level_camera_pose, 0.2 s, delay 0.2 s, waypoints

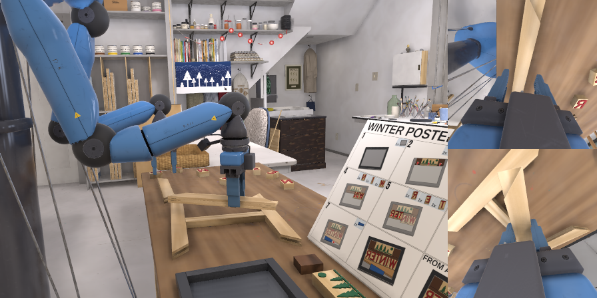R 23 262 829, 0 100 1, -31 1 -95, 35. L -215 263 1186, 0 100 0, 97 0 25, 56. Base. Camera 339, -1 16 99, 100 3 0
R506566457500600501469501405035 L446566546500600500597500525056 B500500500

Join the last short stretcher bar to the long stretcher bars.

R513568432500600500499500400000
